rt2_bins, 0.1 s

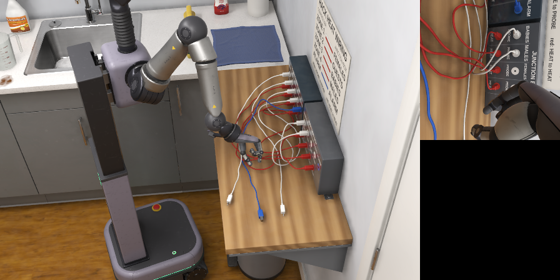R 337 -452 98, 5 -57 -82, 100 9 0, 11, tips 13 23 104, 13 56 106, 6 37 62, -9 33 55. Base. Camera -174 -1566 1328, 23 70 -68, 93 -35 -5

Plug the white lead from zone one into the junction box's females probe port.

0 115 124 124 129 127 109 221 128 128 128 128 128 128 128 128 128 128 128 128 128 128 128
